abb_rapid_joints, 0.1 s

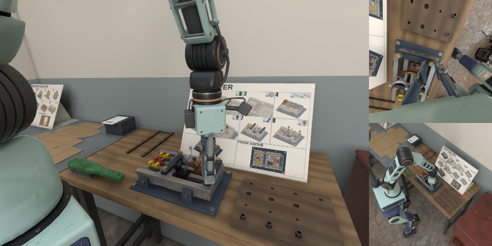R joints 42 24 33 130 -24 32 -126, 378 -75 79, -1 0 -100, -69 -72 0, 22. Torso joints 382. Base. Camera 53 -311 360, 68 64 -34, 67 -74 -6
MoveAbsJ [41.6,23.8,33.0,130.5,-24.3,31.9,-125.9], vmax, fine, tool0;
g_MoveTo 22.1;
Set_torso [382.2];
Set_base [0.0,0.0,0.0];

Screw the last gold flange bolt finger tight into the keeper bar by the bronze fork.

MoveAbsJ [47.4,25.6,39.8,130.5,-30.1,33.1,-148.1], vmax, fine, tool0;
